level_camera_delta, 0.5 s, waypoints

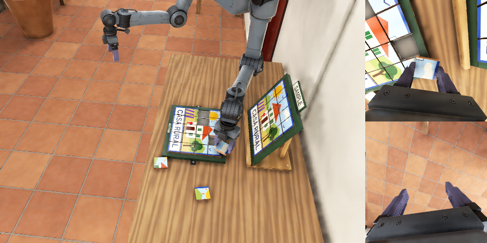R -349 931 1450, 0 100 0, 41 0 -91, 94. L 205 973 837, 0 100 -1, 82 0 -58, 54. Base. Camera 1873, 2 71 71, 100 -3 0

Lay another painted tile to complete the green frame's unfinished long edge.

R500500500 L470510561500441501490 B500500500
